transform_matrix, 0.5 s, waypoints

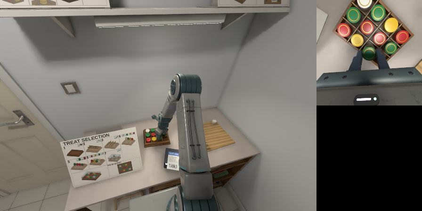R 551 -20 87, 13 11 -98, 63 -77 0, 34. Base. Head -14 40. Camera 6 130 856, 74 -19 -64, -24 -97 0
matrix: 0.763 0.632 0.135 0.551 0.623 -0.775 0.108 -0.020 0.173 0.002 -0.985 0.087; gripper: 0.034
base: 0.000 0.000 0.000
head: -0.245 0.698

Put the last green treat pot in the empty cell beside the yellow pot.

matrix: 0.763 0.632 0.135 0.551 0.623 -0.775 0.108 -0.020 0.172 0.002 -0.985 0.054; gripper: 0.001
